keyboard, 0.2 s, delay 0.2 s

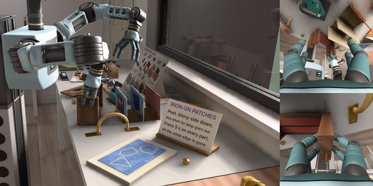R -213 492 1329, -25 97 2, 0 2 -100, 21, tips 19 -19 131, 19 19 131, -19 18 130, -19 -19 131. L -61 338 1596, -25 92 -31, 78 0 -62, 105, tips 19 61 132, 19 -61 132, -19 -61 132, -19 61 131. Base. Camera 603, 1 32 95, 100 -3 0

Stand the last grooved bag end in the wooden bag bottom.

R> r2 z17 thumb 0 -8 0 index 0 8 0 middle 0 8 0 ring 0 -8 0 L> d27 f19 s24 i4 q11 l2 x33 thumb 0 -8 1 index 0 7 1 middle 0 7 1 ring 0 -8 1
